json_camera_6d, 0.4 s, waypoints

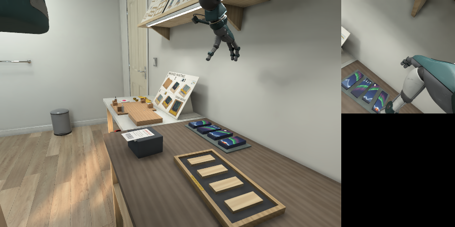R 214 -227 754, -6 92 39, 87 -15 47, 96, tips 15 -25 115, 21 119 116, 4 120 117. Base. Camera 381, 3 -95 -30
{"arm": {"position": [0.214, -0.227, 0.754], "rotation": [-0.486, -0.369, 0.792, 0.872, -0.148, 0.467], "gripper": 0.096, "thumb": [0.015, -0.025, 0.115], "index": [0.021, 0.119, 0.116], "middle": [0.004, 0.120, 0.117]}, "base": [0.000, 0.000, 0.000]}

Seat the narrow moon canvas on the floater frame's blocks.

{"arm": {"position": [0.211, -0.129, 0.785], "rotation": [-0.486, -0.368, 0.793, 0.873, -0.148, 0.465], "gripper": 0.096, "thumb": [0.015, -0.025, 0.115], "index": [0.021, 0.119, 0.116], "middle": [0.004, 0.120, 0.117]}, "base": [0.000, 0.000, 0.000]}
